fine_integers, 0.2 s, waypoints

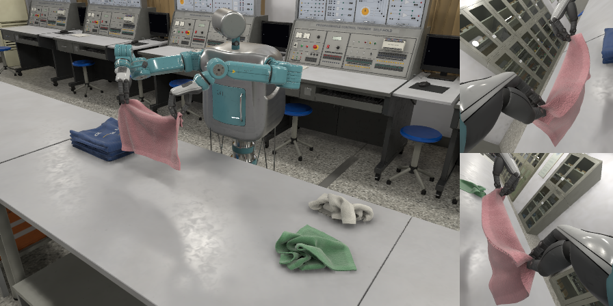R 642 -136 1132, 20 16 -97, 74 62 26, 0, tips 15 35 124, 21 48 125, 5 48 125. L 640 135 1128, 20 -16 -97, -74 62 -25, 0, tips 14 -33 124, 22 -49 125, 4 -48 126. Base. Camera 1611 1077 1598, -73 -53 -42, -59 81 0
64167,-13612,113175,12680,27243,3580,0,1453,3457,12401,2111,4812,12494,496,4763,12462,64019,13515,112786,-12694,27309,-3512,10,1410,-3306,12425,2170,-4871,12517,445,-4760,12603,0,0,0

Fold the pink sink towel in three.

64129,-13688,113205,12682,27240,3592,0,1990,6880,10765,1814,2439,11173,507,3732,11903,63983,13470,112825,-12691,27301,-3511,0,1934,-6909,10744,1788,-2501,11193,528,-3460,11865,-691,4925,1
